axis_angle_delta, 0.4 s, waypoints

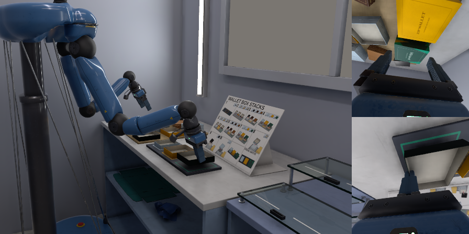R 472 -569 56, 31 1 -95, -1 100 0, 1. L 546 258 129, 48 3 -88, -6 100 0, 94. Base. Camera -195 -1681 513, 43 88 -21, 90 -44 1

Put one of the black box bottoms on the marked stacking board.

right position: 0.1 0.0 -2.0; rotation: -0.87 0.50 0.06 0.5; gripper: 1.6
left position: 0.0 0.0 0.0
base: 0.0 0.0 0.0
